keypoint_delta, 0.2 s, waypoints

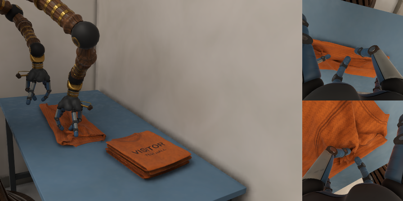R -409 643 1477, -16 98 -10, -83 -19 -53, 25, tips 0 -22 179, 146 0 157, 0 22 179, -146 0 158. L -616 545 1652, 0 100 0, -100 0 3, 24, tips 0 22 178, 146 0 157, 0 -22 179, -146 0 157. Base. Camera 1489, 2 30 96, 100 -7 0

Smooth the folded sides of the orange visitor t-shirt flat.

R501487501497499497504500501t500500499i500500500m500499500r499500500 L502501496495499499504499503t500500500i500500500m500500500r501500500 B500500500
